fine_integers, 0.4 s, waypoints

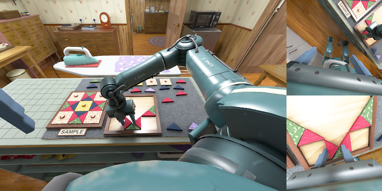R 370 -153 36, -13 -17 -98, -55 -81 22, 44. L 269 106 332, 0 0 -100, 0 -100 0, 110. Base. Head -35 43. Camera 97 -48 470, 60 -42 -68, -58 -82 0
37013,-15338,3625,28058,-8617,-1070,4428,26871,10566,33198,31398,31,18,11000,0,0,0,-6136,7500

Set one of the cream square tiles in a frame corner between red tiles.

36820,-15634,3616,27999,-8618,-1020,4428,26872,10571,33198,31399,32,18,11000,-2,1,0,-6117,7500
